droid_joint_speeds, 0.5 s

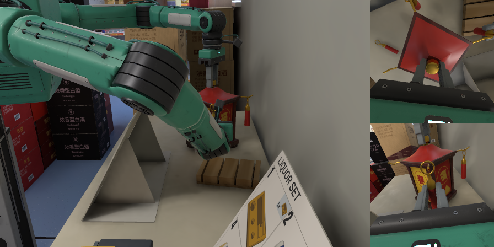R joints 78 44 -122 94 -130 -38 20, 597 -85 164, 29 96 -7, 96 -29 -1, 16. L joints 90 24 -93 85 91 -87 18, 639 72 252, -2 -1 -100, -70 -72 2, 27. Torso joints 747. Base. Camera 321 -1038 528, 18 92 -35, 98 -20 -4

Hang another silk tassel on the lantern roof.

[-0.08, -0.11, 0.06, -0.08, 0.05, 0.03, -0.06, 1.00, 0.00, 0.00, 0.00, 0.00, 0.00, 0.00, 0.00, 1.00, 0.000, 0.000, 0.000, 0.000]
